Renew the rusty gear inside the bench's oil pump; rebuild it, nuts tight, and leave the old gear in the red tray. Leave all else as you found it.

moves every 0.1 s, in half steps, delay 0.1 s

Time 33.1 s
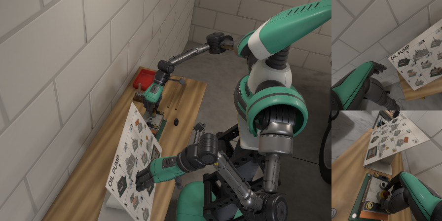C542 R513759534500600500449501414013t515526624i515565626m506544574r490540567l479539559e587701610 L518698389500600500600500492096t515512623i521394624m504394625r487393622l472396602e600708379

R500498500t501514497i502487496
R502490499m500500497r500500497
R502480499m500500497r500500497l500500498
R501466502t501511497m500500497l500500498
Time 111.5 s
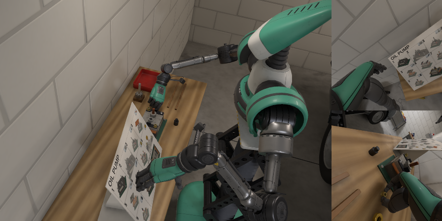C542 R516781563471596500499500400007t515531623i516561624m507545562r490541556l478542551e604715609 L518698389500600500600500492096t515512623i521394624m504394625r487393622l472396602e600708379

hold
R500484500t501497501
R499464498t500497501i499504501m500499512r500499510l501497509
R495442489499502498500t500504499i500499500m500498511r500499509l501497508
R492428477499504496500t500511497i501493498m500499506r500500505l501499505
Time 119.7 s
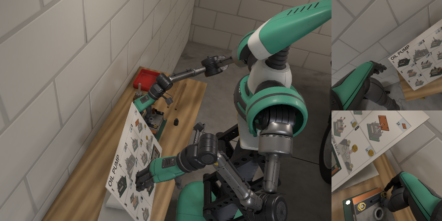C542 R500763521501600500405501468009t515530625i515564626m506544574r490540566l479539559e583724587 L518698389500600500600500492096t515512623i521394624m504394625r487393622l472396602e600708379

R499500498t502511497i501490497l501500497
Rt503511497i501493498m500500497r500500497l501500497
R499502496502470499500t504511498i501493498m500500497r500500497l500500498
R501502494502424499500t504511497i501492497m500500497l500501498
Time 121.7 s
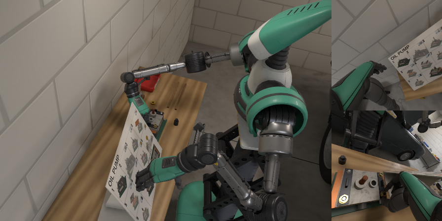C542 R500763520500600500566500424010t515529624i515564625m507544573r490540562l478540556e557704566 L518698389500600500600500492096t515512623i521394624m504394625r487393622l472396602e600708379

Rt499504500r500500502
R502500499502500499500t498506499r500500502l501500501
Rt499504500i499500501r500500502l501500501
R500500500500530500500
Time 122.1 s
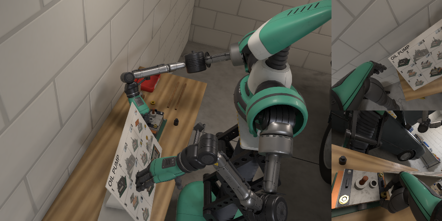C542 R501763520500600501566500424011t516528624i516564625m507544574r490540565l478540558e557704566 L518698389500600500600500492096t515512623i521394624m504394625r487393622l472396602e600708379

R500500500500572500500l500499501
R499500503500600500500
R501498504500608500500e566540591
R501498504500608500500
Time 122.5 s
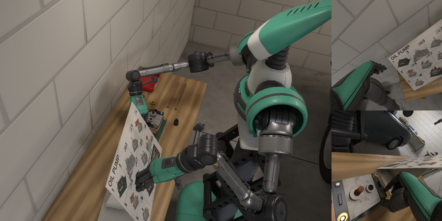C542 R500763520500600502530501405010t514529624i515564626m507544574r490540566l479539559e563710576 L518698389500600500600500492096t515512623i521394624m504394625r487393622l472396602e600708379

R499498503498608501500
R498500501498608501500
R500500500498608501500
R501500502498608501500
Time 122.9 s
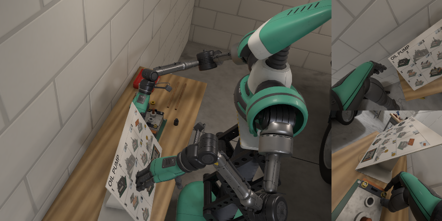C542 R500763520501600502457502410010t515529624i515564626m507544574r490540566l478539559e576715590 L518698389500600500600500492096t515512623i521394624m504394625r487393622l472396602e600708379

R501500502499606503500t500501500i501496500
R501498502499578503500t500505500i501494500
R500498500i500497499
Rt500505500i500499499
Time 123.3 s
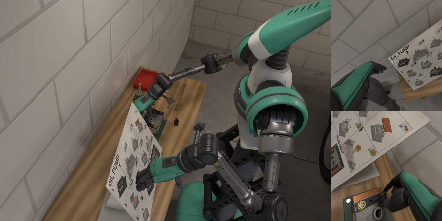C542 R500763520500600500409500458007t515530625i516562626m507544574r490540566l478539559e582721590 L518698389500600500600500492096t515512623i521394624m504394625r487393622l472396602e600708379

Rt501505498i501493498r500500499
R499502498502470499500t501509497i502488497m500500497r500500497l501501498
R501502497502430499500t502513495i503485495
R501502497499404498500m500500497r500500497l501501497
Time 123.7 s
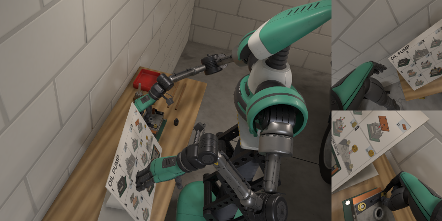C542 R500763521500600501411500455003t515533624i516558625m507544573r490540565l479539559e582720591 L518698389500600500600500492096t515512623i521394624m504394625r487393622l472396602e600708379

R503502493499396498500t501514495i503484494m500500497r500500497
R508500490499392498500t501514495i503482493m500500497l500500498
R511500488501390497500t501511496i503481492m500500497r500500497l500500498
R518500488499390496500t502508497m500500497l500500498
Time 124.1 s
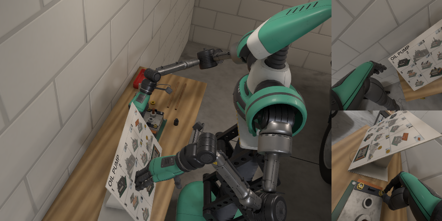C542 R498763521499600502460501408000t515544621i516556625m507544569r490540561l479540556e575714591 L517698389500600500600500492096t515512623i521394624m504394625r487393622l472396602e600708380

R522500490499388496500m500500497r500501497l500500498
R528498491499388496500t501507498i503485494m500500497r500501497l500501498
R531498492501390494500t499490504i499507502m500500503r500500507l500499502
R533498495501418494500t500487504i498515502m500500506l500499505
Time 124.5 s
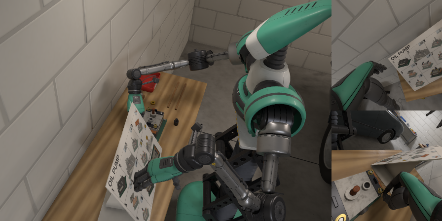C542 R496763520498600501533501406000t515543621i517552624m507544566r490541558l479540553e561707576 L516698389501600500600499492096t515512623i521394624m504394625r487393622l472396602e600708379

R525496503502458499500l500500504
R510498505502488499500t502492501i499509500m499501504l500500503
Ri500501500m499500502l500500502
R494504502501534497500t502499499m500500502
